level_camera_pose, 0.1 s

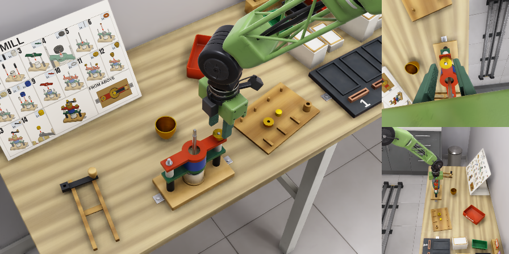R 75 941 712, 0 100 0, 62 0 -79, 36. Base. Camera 1099, 1 79 61, 100 -1 0
R519735428500600500562500421036 B500500500

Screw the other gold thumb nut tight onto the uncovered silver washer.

R521733430500600500579500439036
